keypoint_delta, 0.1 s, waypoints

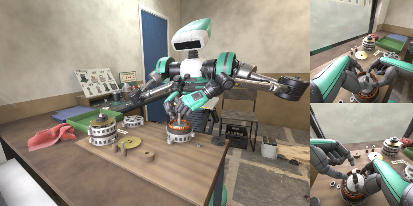R 99 253 693, 26 81 -52, -89 0 -45, 19, tips 15 23 124, 16 71 126, 6 43 74, -10 41 66, -21 39 59. L 116 216 654, -28 78 56, 90 1 44, 19, tips 15 -23 124, 15 -71 125, 6 -44 74, -10 -40 66, -21 -39 60. Base. Camera 371, -1 25 97, 100 5 0

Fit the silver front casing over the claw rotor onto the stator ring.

R484480507502512525497512515t500499500i500501500m500500500r500500500l500500500 L519480494500512485495512475t500500500i500500500m500500500r500500499l500500500 B500501500
